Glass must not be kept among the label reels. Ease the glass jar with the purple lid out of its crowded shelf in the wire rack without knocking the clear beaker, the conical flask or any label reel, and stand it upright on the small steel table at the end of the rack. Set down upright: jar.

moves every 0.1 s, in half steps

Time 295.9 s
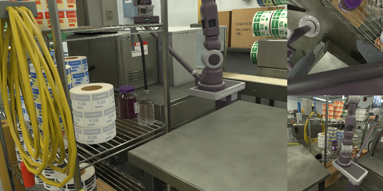C516 R502537560495600504401495491110e567464548

hold
R504506498496508504500
R512516494490518512500
R510526486481526524500
R501532476469532535500
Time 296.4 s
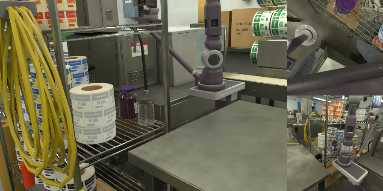C516 R503541557483599496402483505110e573464548

R493542468463540529500
R489554462458550515500
R483562456456554501500
R477564452452554497500
R473562453456554499500
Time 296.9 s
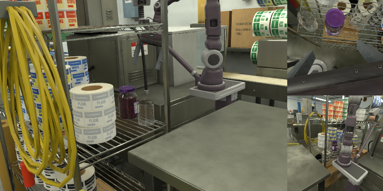C516 R499555547466590472417486554110e573464549

R469560455462550501500
R473552463470544501500
R479540472478534498500
R488524482488520496500
R494510492
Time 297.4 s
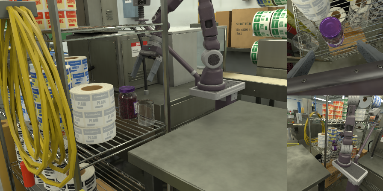C516 R494566540457584467437499578110e562465549

hold
R500500500498500500500
hold
hold
R488518490
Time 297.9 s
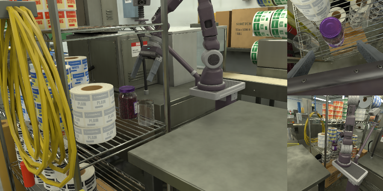C516 R493566540457584466438500578110e561465549

R476540479
R463560469
R455568463
R451572459
R451566459
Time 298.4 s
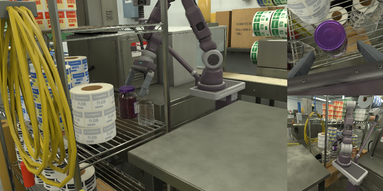C516 R483582531458584466438500578110e541471550

R457556465
R463544469
R473532477
R480522482
R488512492
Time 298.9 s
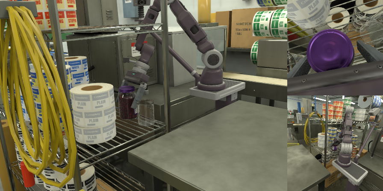C516 R476591525458584466438500578110e527479551

hold
hold
R500498500500500500460
R500500500500500500460
R500500500500500500460
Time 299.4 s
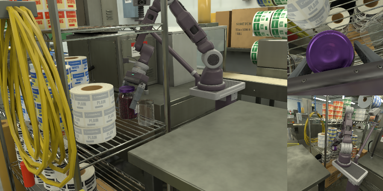C516 R475592525457584466438500578096e526479551

R500500500500500500472
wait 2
R500498500
R500492500
R500482500
R500472500
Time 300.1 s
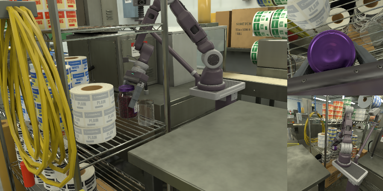C516 R475591525458584466438500578082e527479550

R500468502
R502472502
hold
hold
hold
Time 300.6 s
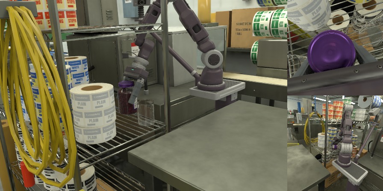C516 R475587525458584466438500578082e531476548

hold
hold
R502498500
hold
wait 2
R516484508
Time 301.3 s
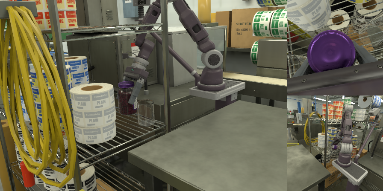C516 R475587525458584466438500578082e531476548

R532470517
R554458523
R570454523500496500500
R590450520500490500500
R602450516500486500500
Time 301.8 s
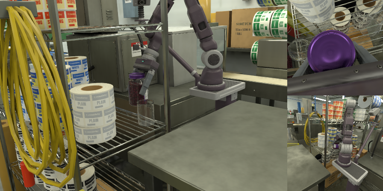C516 R489577529458584465435500576082e548468549

R610450510500480500500
R612452504500474500500
R612454500500468500500
R606456492500464500500
R592462482500460498500
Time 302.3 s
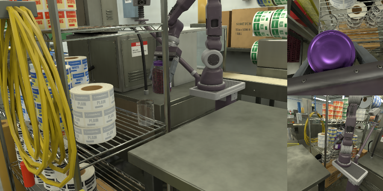C516 R514567530466584457421500562082e578464548

R577468474500458498500
R563474465500458500500e542504493
R557478459500458500500
R555484455500458500500
R553488455500458500500
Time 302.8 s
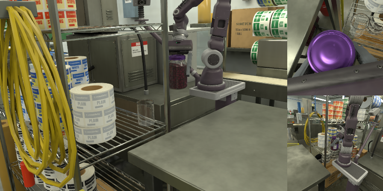C516 R534560520486584448403500526082e590465547

R553492453498458500500
R551494451498458500500
R551496447498458500500
R551496445500458500500
R553496439500458500500
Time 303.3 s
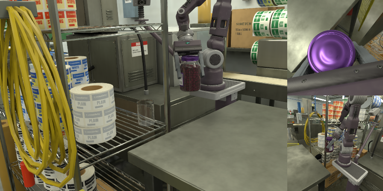C516 R547560507506584446401500489082e590465549

R555496433500458500500
R558496421498460498500
R560496411498462498500
R562496403498464498500
R562496397498468500500
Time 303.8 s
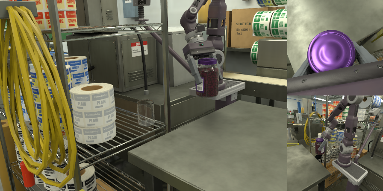C516 R561561486524584452410500456082e581464547

R558498395498476500500
R556502395498480500500
R550512399498484498500
R544526405498488498500
R533542429498492498500
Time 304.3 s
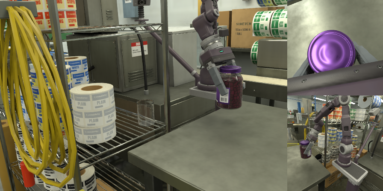C516 R574565460532584457419500441082e563466532

R521550458
R508546480
R502536494
R500524500
R500512500
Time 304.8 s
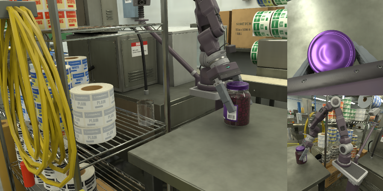C516 R577576454533584456420500440082e554471520

R498504502
hold
hold
hold
R500504500500498500528
hold
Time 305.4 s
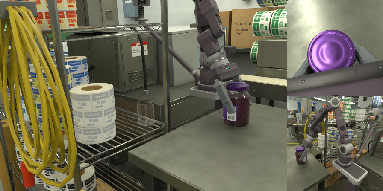C516 R577577454533584457421500439082e554472520

R500502500
hold
hold
hold
R500498500
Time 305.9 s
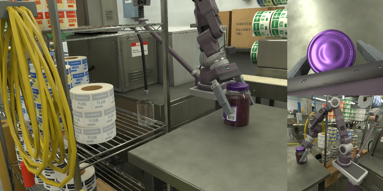C516 R577577454534584457421500439110e553472520

R498492504
R490476514
R481458524
R473440535
R467426541
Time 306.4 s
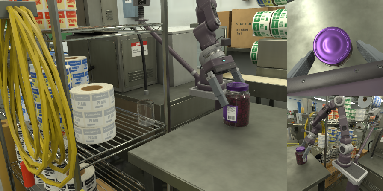C516 R573569459533584457421500439110e558468529

R465420545
R465420545500500500500
R467428541
R475444533
R486468520
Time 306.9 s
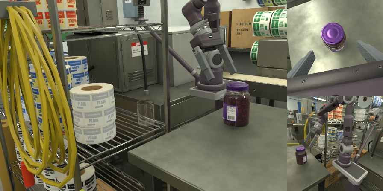C516 R566552469533584456421500439110e574464543

R494488508
hold
hold
hold
hold
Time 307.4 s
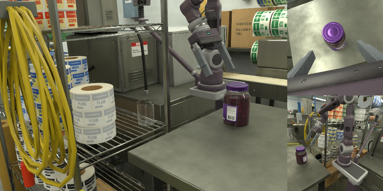C516 R565549471533584457421500439110e575464543

hold
hold
hold
hold
hold
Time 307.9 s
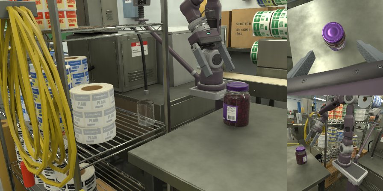C516 R565549471533584457421500439110e575464543

done
